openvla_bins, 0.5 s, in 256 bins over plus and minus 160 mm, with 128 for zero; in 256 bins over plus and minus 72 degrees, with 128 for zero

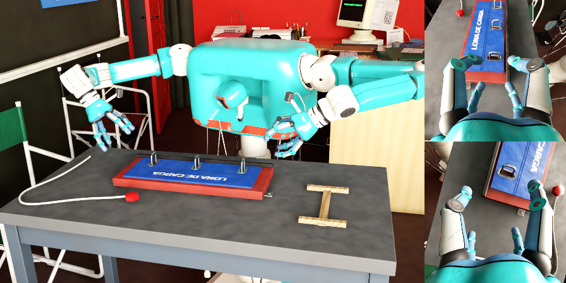R -294 -16 1454, 56 81 18, -60 55 -58, 103, tips 0 -58 127, 72 0 124, 0 59 127, -71 0 124. L 174 2 1307, -78 49 39, -24 -81 54, 60, tips 0 37 123, 36 0 123, 0 -36 123, -36 0 123. Base. Camera 578, -4 -94 -34

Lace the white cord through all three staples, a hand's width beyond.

128 128 128 128 128 128 255 128 128 127 129 128 127 128 126 128 124 128 124 128 128 128 128 128 128 121 128 128 128 128 128 128 128 128 128 128 128 128 128 128 128
